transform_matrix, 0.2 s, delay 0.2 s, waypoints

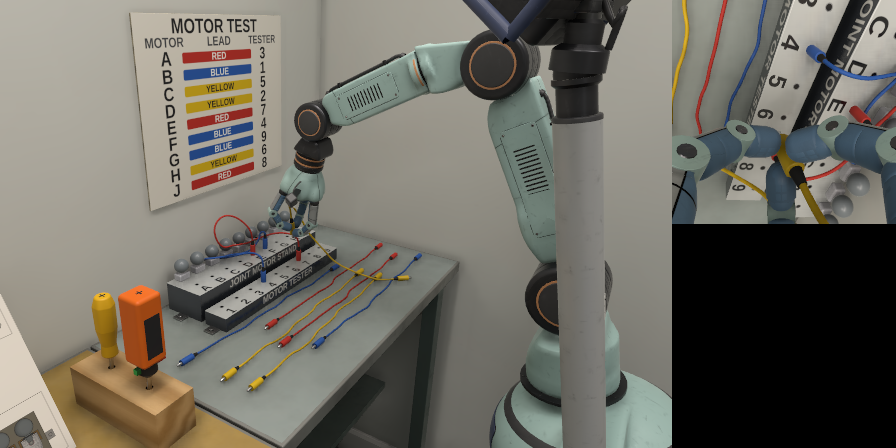R 514 4 154, 26 -2 -97, 95 -17 26, 8, tips 0 -11 143, 12 3 133, -11 5 133. Base. Camera -106 853 587, 48 -79 -37, -85 -53 3
matrix: 0.172 0.950 0.260 0.514 0.985 -0.173 -0.019 0.004 0.027 0.259 -0.966 0.154; gripper: 0.008; thumb: 0.000 -0.011 0.143; index: 0.012 0.003 0.133; middle: -0.011 0.005 0.133
base: 0.000 0.000 0.000

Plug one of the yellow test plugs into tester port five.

matrix: 0.049 0.947 0.316 0.553 0.998 -0.055 0.010 0.002 0.027 0.315 -0.949 0.105; gripper: 0.000; thumb: 0.000 -0.008 0.141; index: 0.001 0.001 0.125; middle: 0.000 0.001 0.125
